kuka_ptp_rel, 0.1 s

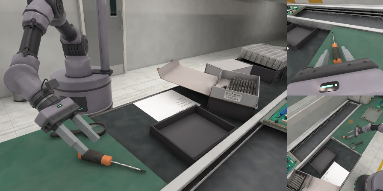R joints -7 51 83 56 56 41, 625 258 100, 22 74 -64, 97 -23 7, 50. Torso joints 32. Camera 1045 439 436, -92 -6 -40, -7 100 1

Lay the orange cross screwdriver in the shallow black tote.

PTP_REL {A1 -0.53, A2 1.50, A3 -0.76, A4 1.14, A5 -0.68, A6 -0.61}
